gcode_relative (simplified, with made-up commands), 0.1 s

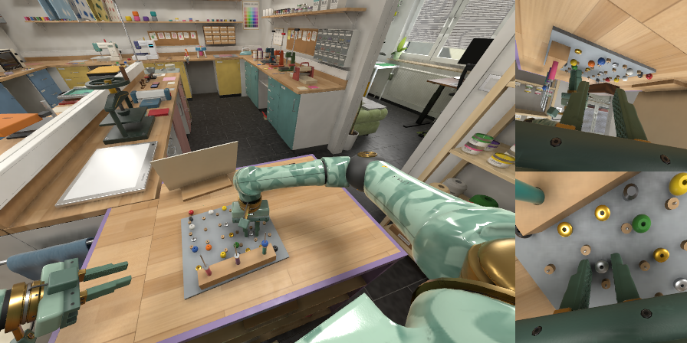R 421 -147 22, -16 6 -99, 35 94 0, 25. L 403 185 112, 21 -79 -57, 97 26 -1, 30. Base. Head -25 41. Camera 136 -36 553, 69 -32 -65, -43 -90 0

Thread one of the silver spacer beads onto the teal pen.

T1 G91 G1 X0.5 Y0.0 Z-0.6 A0.0 B0.0 C0.0 S0.0
